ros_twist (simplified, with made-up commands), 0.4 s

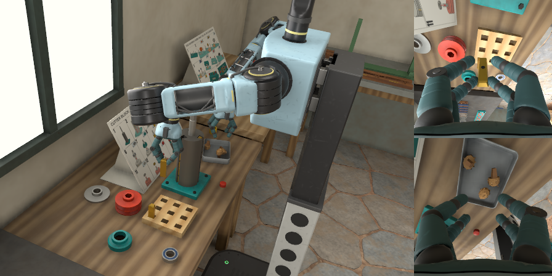R 295 -247 131, 0 0 -100, -81 -59 0, 44, tips 19 -30 131, 19 30 131, -19 30 131, -19 -30 131. L 369 125 199, -5 21 -98, -99 -17 1, 23, tips 19 20 131, 19 -20 131, -19 -14 130, -19 15 130. Base. Camera -80 1073 954, 26 -80 -53, -92 -37 11

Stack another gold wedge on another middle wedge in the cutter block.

right_twist: {linear: {x: 0.000, y: -0.001, z: 0.000}, angular: {x: 0.00, y: 0.00, z: 0.00}}
right_gripper: {position: 0.044}
right_thumb: {thumb_x: 0.000, thumb_y: 0.000, thumb_z: 0.000}
right_index: {index_x: 0.000, index_y: 0.000, index_z: 0.000}
right_middle: {middle_x: 0.000, middle_y: 0.000, middle_z: 0.000}
right_ring: {ring_x: 0.000, ring_y: 0.000, ring_z: 0.000}
left_twist: {linear: {x: 0.098, y: -0.172, z: 0.113}, angular: {x: 0.01, y: 0.02, z: 0.34}}
left_gripper: {position: 0.023}
left_thumb: {thumb_x: 0.000, thumb_y: 0.000, thumb_z: 0.000}
left_index: {index_x: 0.000, index_y: 0.000, index_z: 0.000}
left_middle: {middle_x: 0.000, middle_y: 0.000, middle_z: 0.000}
left_ring: {ring_x: 0.000, ring_y: 0.000, ring_z: 0.000}
cmd_vel: {linear: {x: 0.000, y: 0.000}, angular: {z: 0.000}}
